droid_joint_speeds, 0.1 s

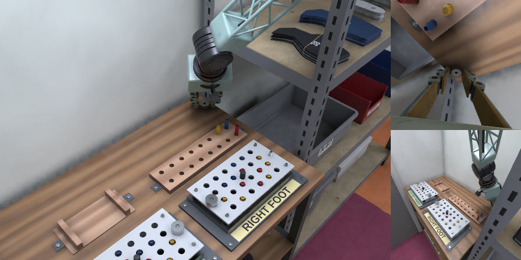R joints -29 63 79 -52 33 102, 987 360 881, 43 -25 -87, 49 87 -1, 40. Torso joints 238. Base. Camera 153 950 1688, 61 -41 -68, -54 -84 1

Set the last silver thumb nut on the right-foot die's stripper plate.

[0.00, 0.00, 0.00, 0.00, 0.00, 0.00, 0.86, 0.000, 0.000, 0.000, 0.00]
